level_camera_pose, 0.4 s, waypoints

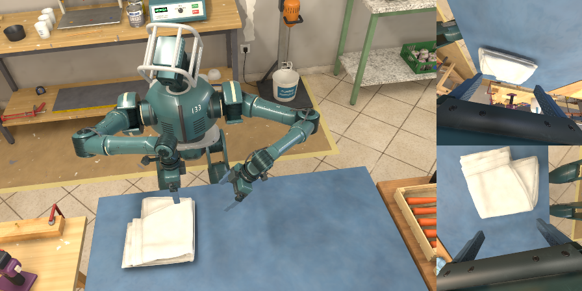R -213 1023 801, 0 100 -1, -11 1 99, 110. L -44 1080 802, -65 76 -7, 11 0 -99, 109. Base. Camera 1289, -4 72 70, 100 6 0
R447756450500600499489501599110 L489770450435576493511500401109 B500500500

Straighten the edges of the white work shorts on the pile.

done
